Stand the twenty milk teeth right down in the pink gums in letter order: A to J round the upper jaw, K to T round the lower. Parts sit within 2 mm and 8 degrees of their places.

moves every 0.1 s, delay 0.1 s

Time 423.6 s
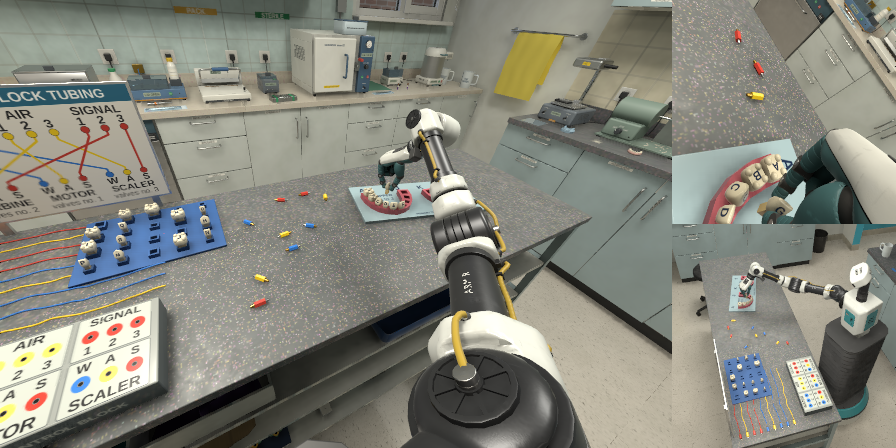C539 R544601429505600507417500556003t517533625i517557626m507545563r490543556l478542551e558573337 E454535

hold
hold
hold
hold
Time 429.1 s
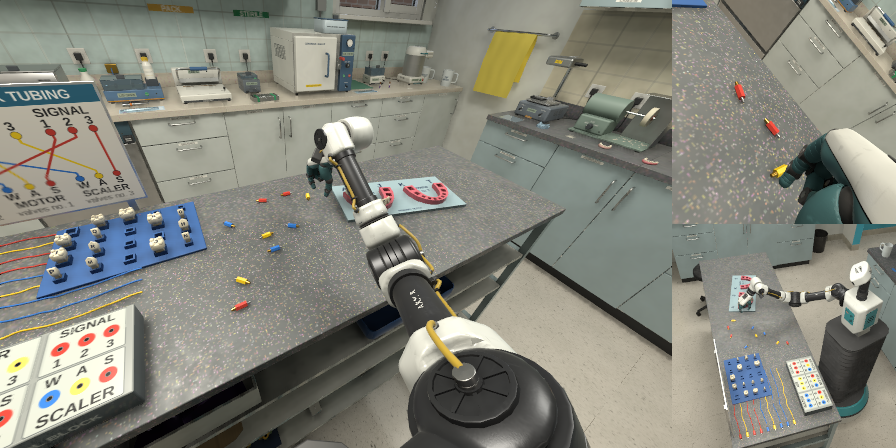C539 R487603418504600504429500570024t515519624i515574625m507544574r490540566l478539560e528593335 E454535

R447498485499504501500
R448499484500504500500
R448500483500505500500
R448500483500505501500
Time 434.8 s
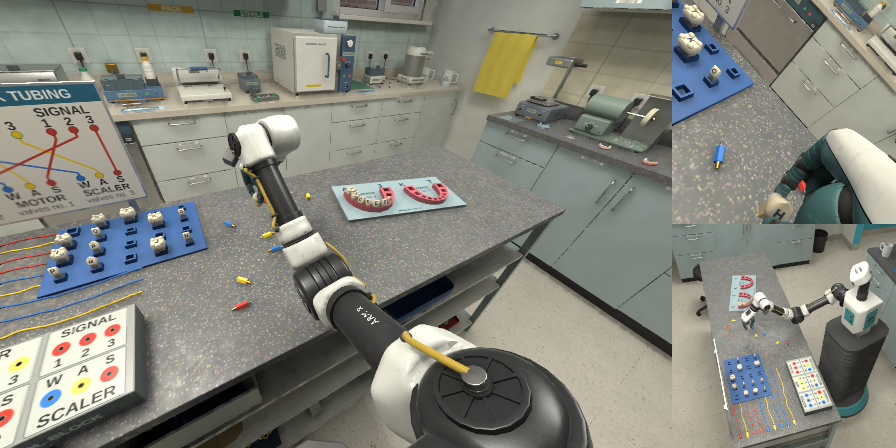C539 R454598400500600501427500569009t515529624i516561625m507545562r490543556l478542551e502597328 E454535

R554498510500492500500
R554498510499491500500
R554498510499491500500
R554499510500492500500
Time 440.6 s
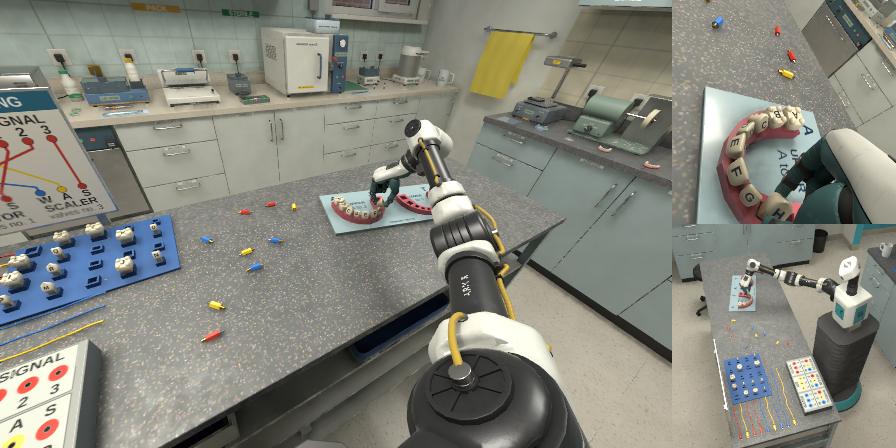C539 R539611418500600500404500527009t516529624i515561626m507545562r490543556l478542551e560575336 E454535

R500504497
R500503497
R500503497
R499504497
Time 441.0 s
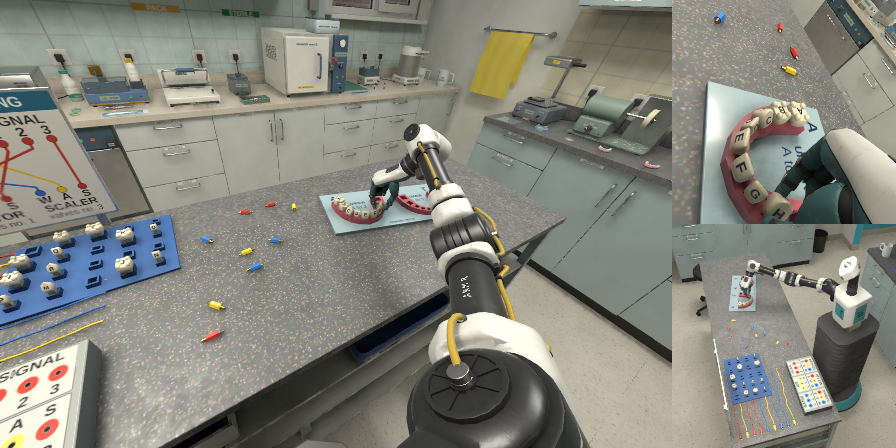C539 R539613418500600500404500527009t516529624i515561626m507545562r490543556l478542551e560576336 E454535

hold
R500498497
hold
hold
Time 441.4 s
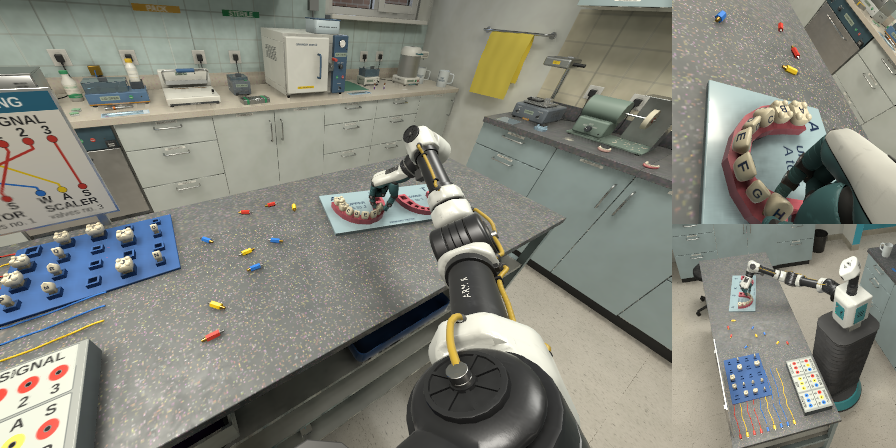C539 R539614418500600500404500527009t516529624i515561626m507545562r490543556l478542551e560576336 E454535

hold
hold
Rt500516495i503484494
Rt500513496i502487496
Rt500505499i501495499
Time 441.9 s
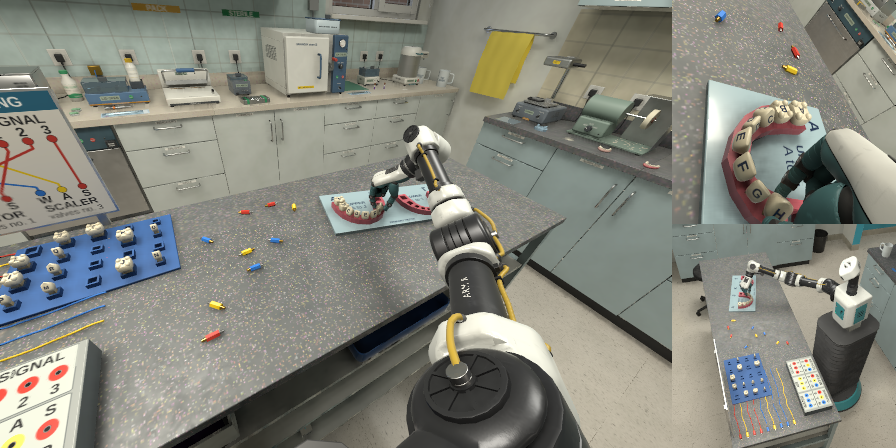C539 R539614418500600500404500527009t516529624i516561626m507545562r490543556l478542551e560576336 E454535

R500497497t500499500i499501500
R500494497t500497500i499503500
R500491497t500495500i499505500
R499486497t500485499i500517499m500500502r500499502l500499501
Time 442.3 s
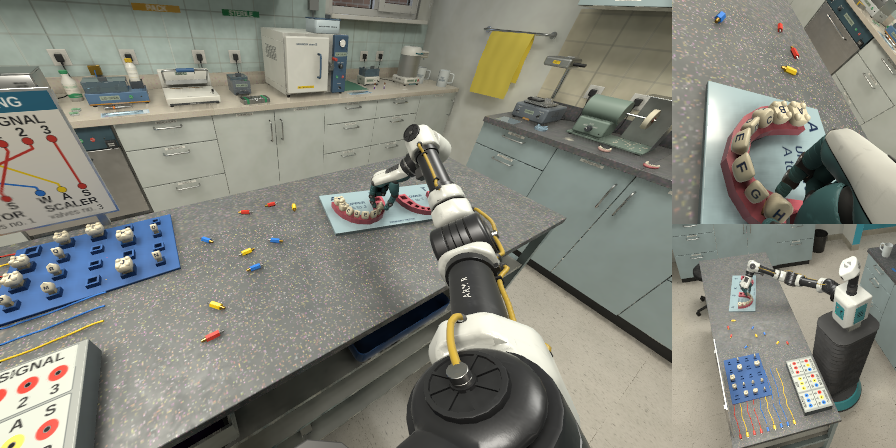C539 R539613418500600500404500527013t515526624i515563626m507545562r490543556l478542551e560576336 E454535

R496481498t500489500i500514500m500499507r500498506l501498505
R490479499501502500500t500494500m499499506r500498504l500498504
R482482500501505500500i500502500m499500506r500499507l501498506
R472487502501508500500m499500506r500499505
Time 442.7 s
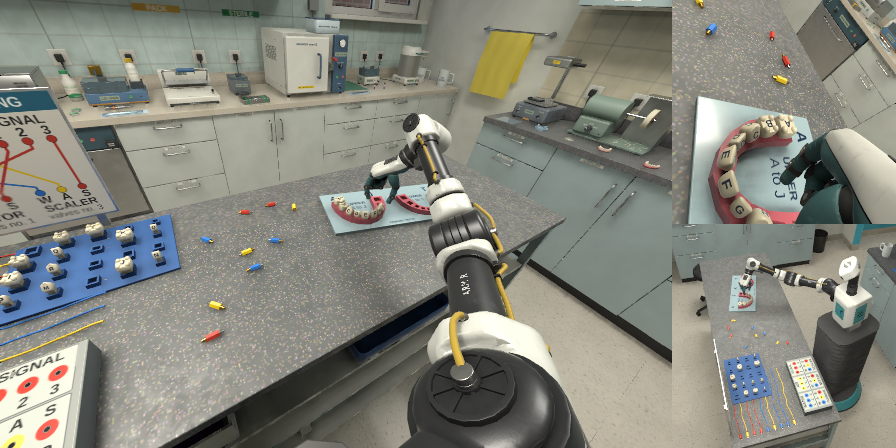C539 R536606419500600501404500530030t515516624i515578626m506544568r490541560l478540555e559575336 E454535

R461491504501510500500r500499505l501499504
R454494505502512499500r500500502
R451496504503514499500r500500501
R449497503503514499500
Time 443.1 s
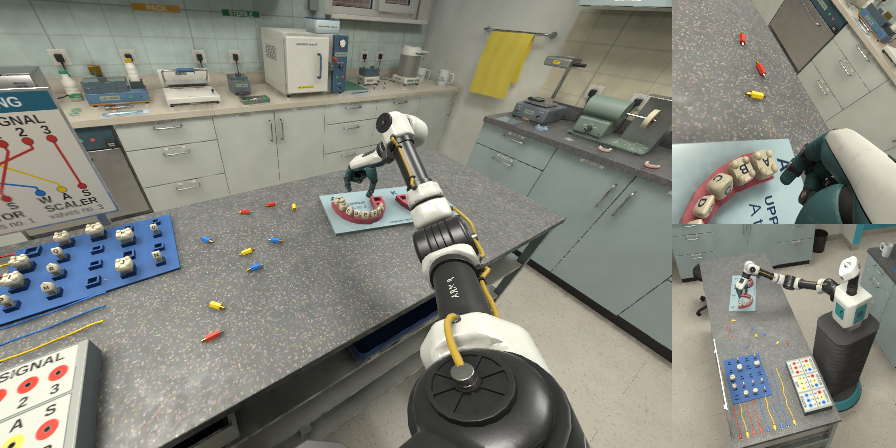C539 R519603421502600502410500545029t515516624i515578626m506544574r490540566l479539559e553579337 E454535

R449497502502514499500
R448497501502515499500
R449497498502515498500
R448498495502514498500
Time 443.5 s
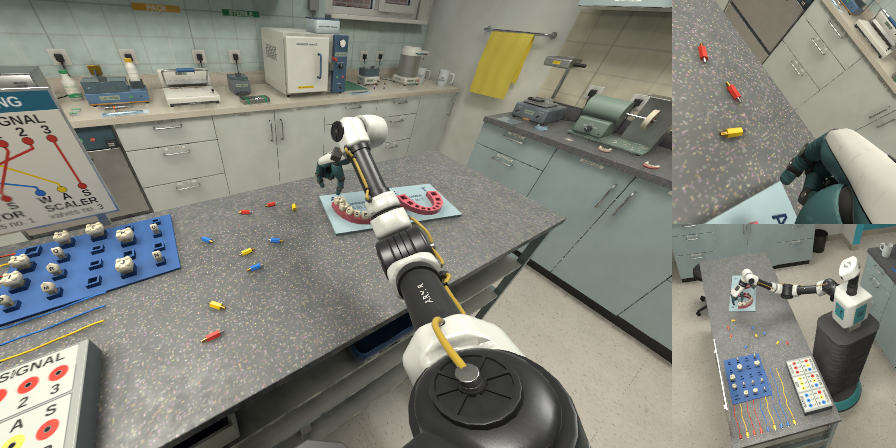C539 R497603423504600504423500563029t515516624i515578626m506544574r490540566l479539559e537587338 E454535

R449499493502514498500
R450499491502515498500
R450499488503515498500
R451500485502514498500
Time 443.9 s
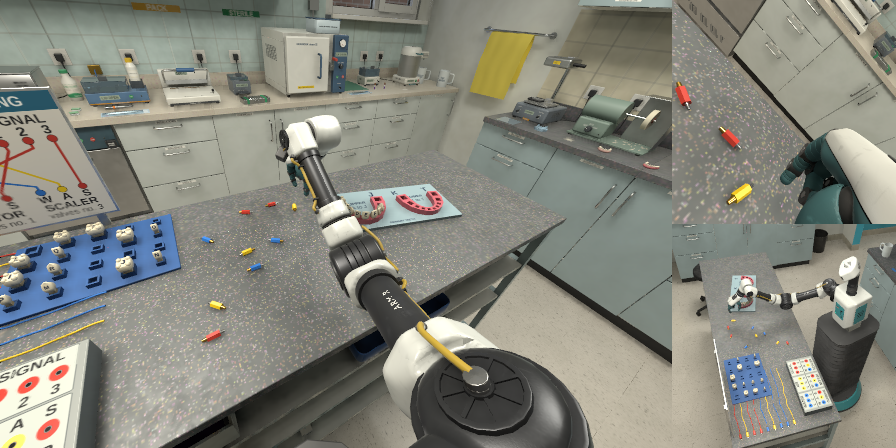C539 R472603420508600506441500580029t515516624i515578626m506544574r490540566l479539559e509592333 E454535

R451501483502514498500
R453501481502514498500
R453502478501514498500
R454502477501514497500
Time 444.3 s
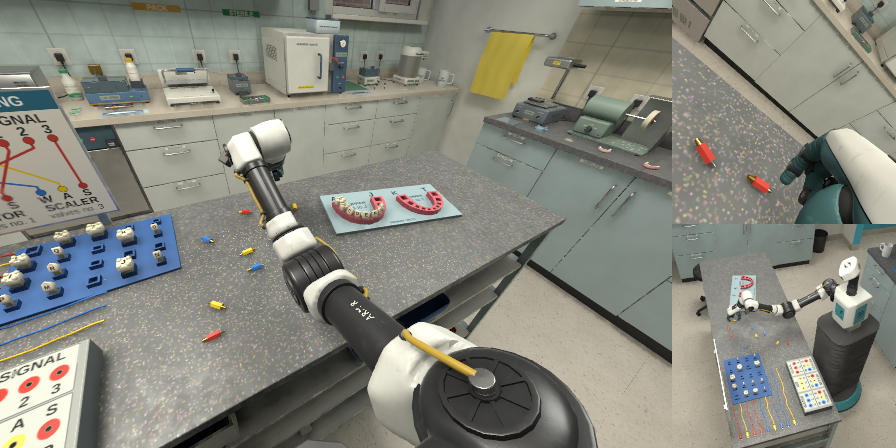C539 R454604413511599505457500590029t515516624i515578626m506544574r490540566l479539559e494592327 E454535

R455502476501514497500
R459501477501513498500
R463501478501511498500
R470501482501509498500
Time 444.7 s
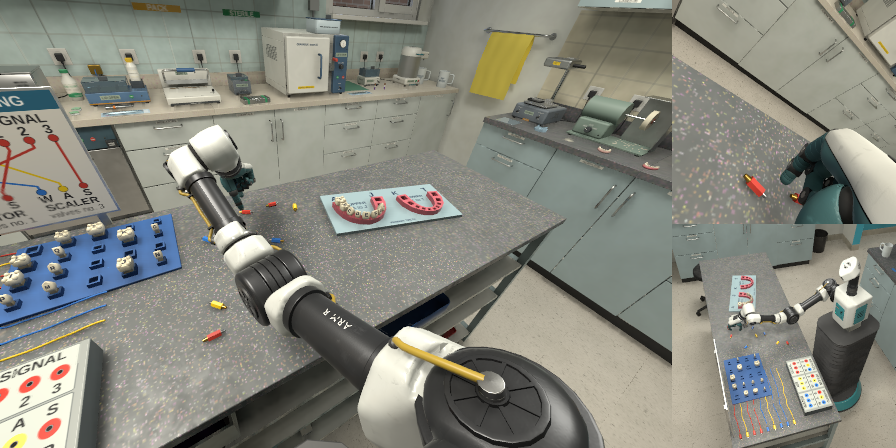C539 R435605404515599503476500597029t515516624i515578626m506544574r490540566l479539559e478587318 E454535

R478501486501507499500
R486500490500505500500
R492499493500503500500
R497499496
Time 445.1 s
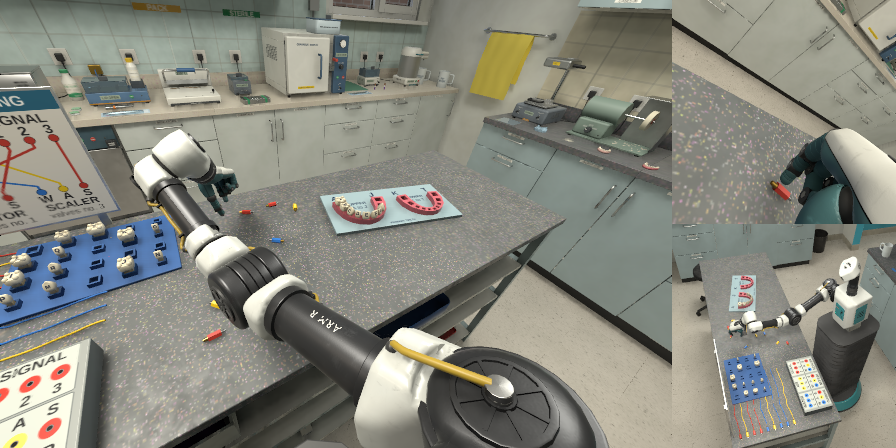C539 R427606399517599502485500599029t515516624i515578626m506544574r490540566l479539559e471582314 E454535

hold
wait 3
R501498499
R501498500
hold
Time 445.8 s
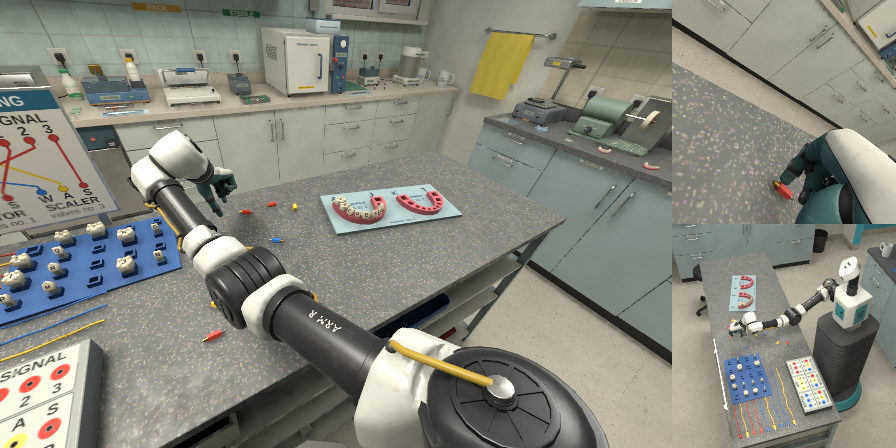C539 R426607398517598502486500599029t515516624i515578626m506544574r490540566l479539559e470581313 E454535

hold
hold
B501502503
B503507514
B507515530
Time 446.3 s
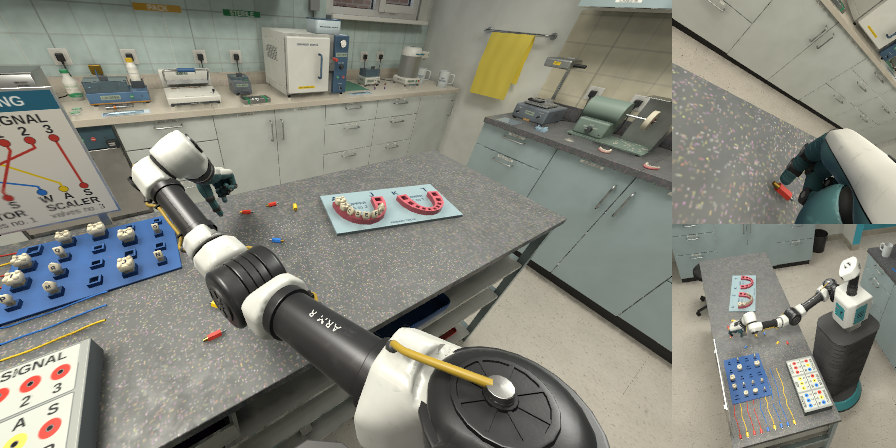C539 R426607399517599502486500599029t515516624i515578626m506544574r490540566l479539559e470581313 E454535

B510523545
B513529557
B514533566
B514534568
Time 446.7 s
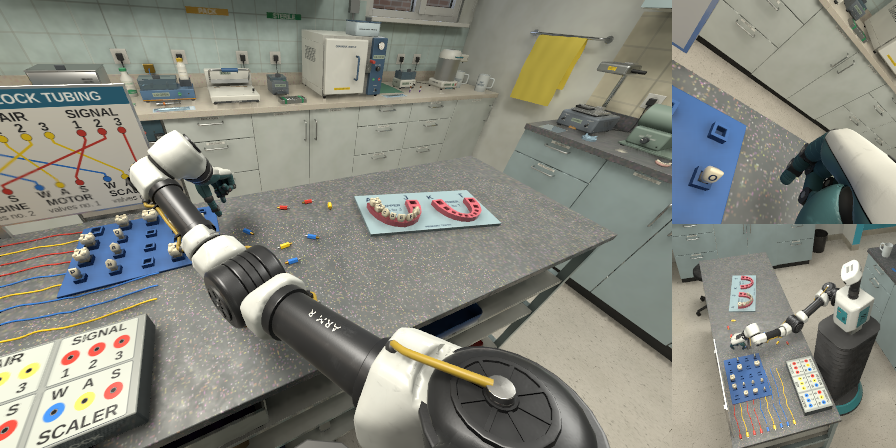C539 R425607398517599502486500599029t515516624i515578626m506544574r490540566l479539559e469581313 E454535

B514533566
B513529559
B511524549
B507517535
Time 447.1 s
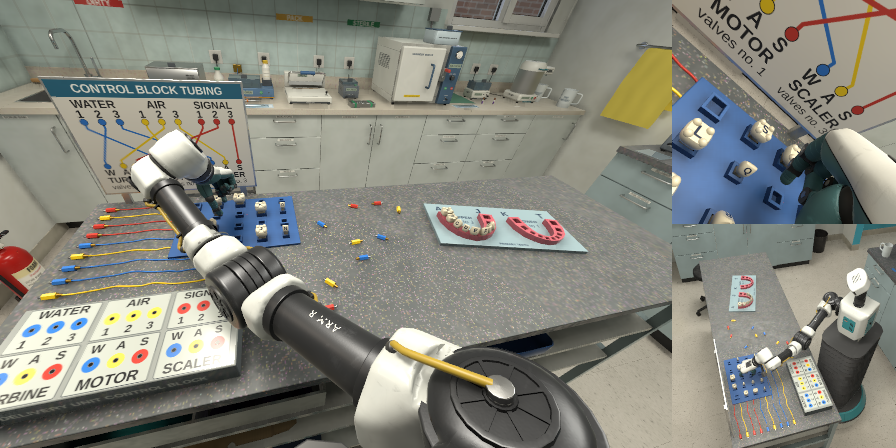C539 R427607399517598502486500599029t515516624i515578626m506544574r490540566l479539559e471581314 E454535

B504509519
hold
hold
hold
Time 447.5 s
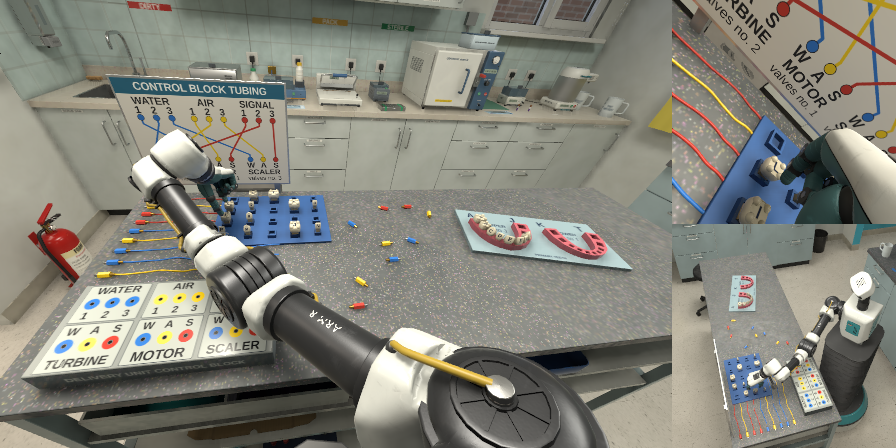C539 R427606399517598503486500599029t515516624i515578626m506544574r490540566l479539559e472582314 E454535

hold
hold
hold
hold
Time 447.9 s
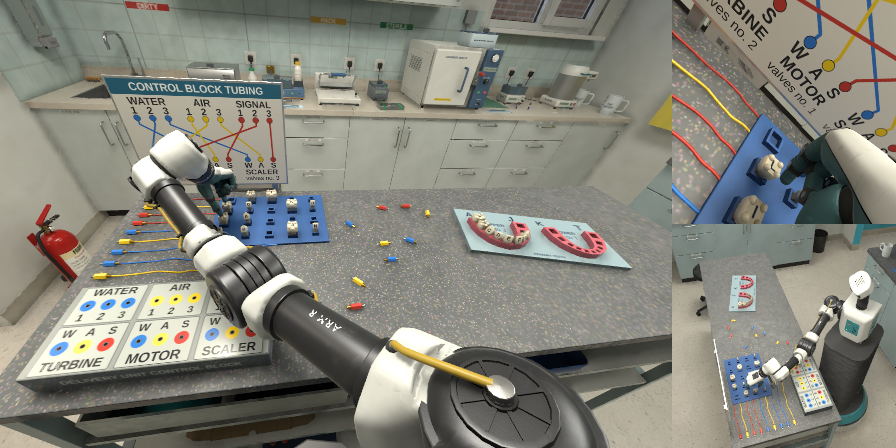C539 R426607399517598502486500599029t515516624i515578626m506544574r490540566l479539559e470581313 E454535

hold
R500499498t500501500i500498500
R499502496t500505500i500495500
R498506495i500495500
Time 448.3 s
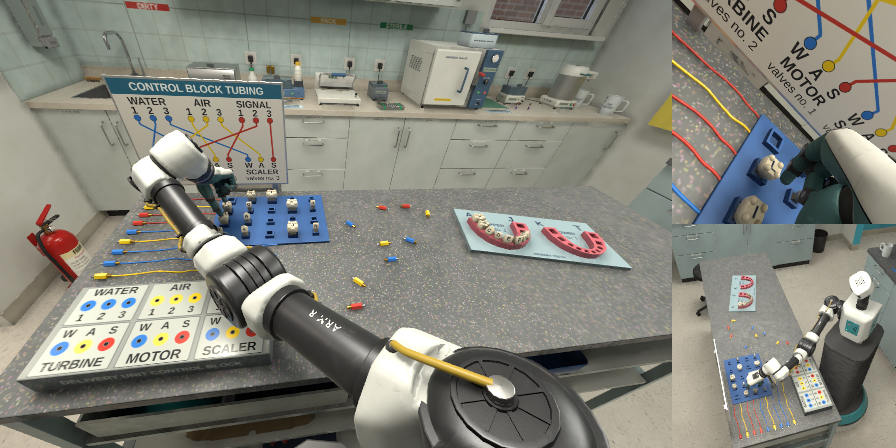C539 R426607399517598502486500599029t515516624i515578626m506544574r490540566l479539559e470581313 E454535

R498512496t500505500i500494500
R499516497t500504500i500494500
R500515498t500504500i500494500
R501509498t500504500i500494500
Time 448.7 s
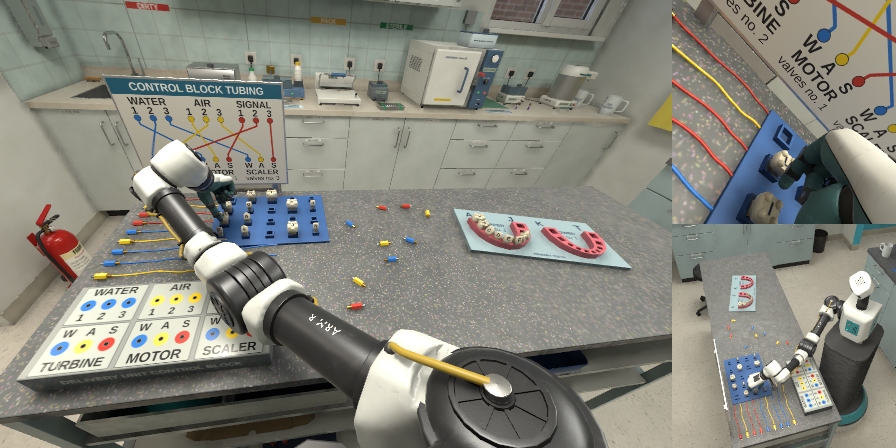C539 R425612398517598502486500599021t516522624i515571626m506544574r490540566l479539559e471584312 E454535

R501503498t500504500i500494500
Rt499504500i500494500
Rt499500500i500498500
Rt500506499i501493498r500500499
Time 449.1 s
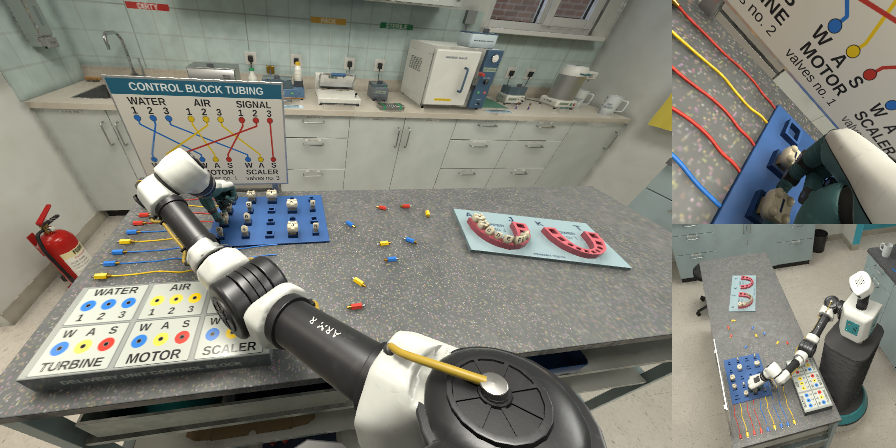C539 R426615398517598502486500599015t515525625i515566626m506544574r490540566l479539559e471585312 E454535

Rt501513497i501488496m500500497r500500497l500501498
Rt502517495i502484494l501500497
R500497499i502485495r500500497
R500491499t502518495i503484495m500500497r500500497l501500498
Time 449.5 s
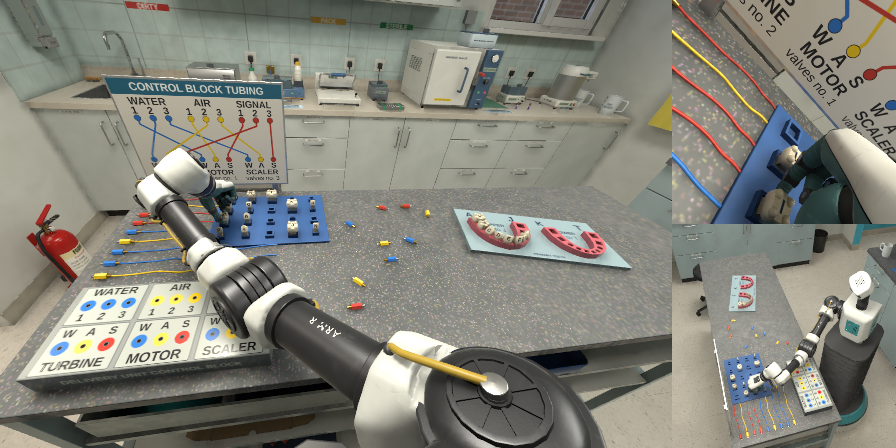C539 R426615398517598502486500599013t515526624i515564625m506544571r490540563l479539557e471585312 E454535

R500484498m500500497r500500497l500500498
R502476498t501517496r500500497l500500498
R504471500500499500500i502484495m500500497r500500497l500500498
R509471503500497500500
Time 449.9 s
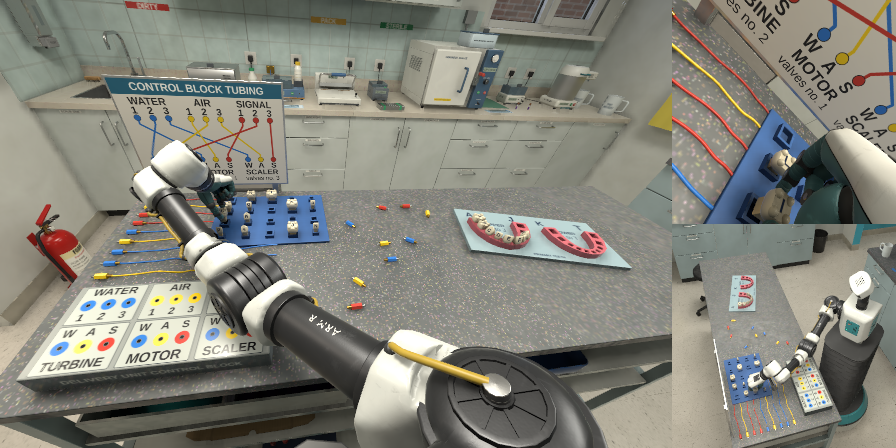C539 R426608398517599502485500599013t515526624i516564625m506544568r490540560l479539554e470582313 E454535

R516476506500496500500m500500497r500501497l500501498
R526483511500494500500
R536489516500491500500t502517495m500500497
R544493519500489500500
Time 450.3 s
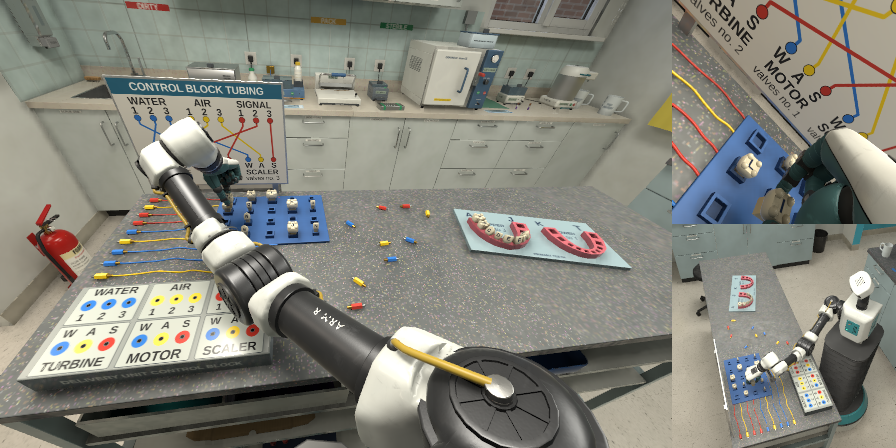C539 R433600401517599504479500598013t515526624i516564625m506544565r490541557l479540552e474583316 E454535

R548495521500488500500m500501498r499501499l500501499
R550496520500488500500
R549496519500488500500
R550495518500487500500r500502499l500501499
